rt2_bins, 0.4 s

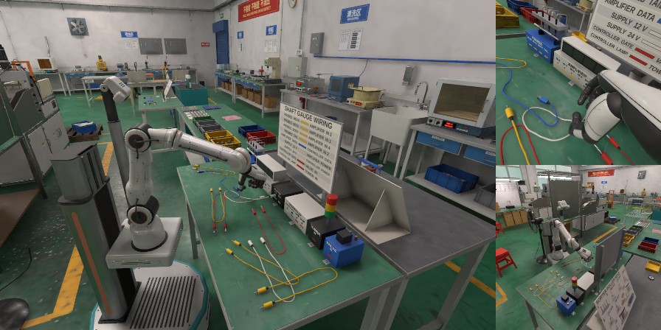R 549 166 888, -19 23 -95, 77 64 0, 9, tips 25 44 155, 25 88 157, 9 62 106, -14 57 94, -30 56 85. Base. Camera 505 -975 1554, 4 91 -42, 100 -4 0

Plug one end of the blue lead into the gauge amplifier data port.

0 128 129 128 128 128 128 238 128 128 128 128 128 128 128 128 128 128 128 128 128 128 128 101 181 128
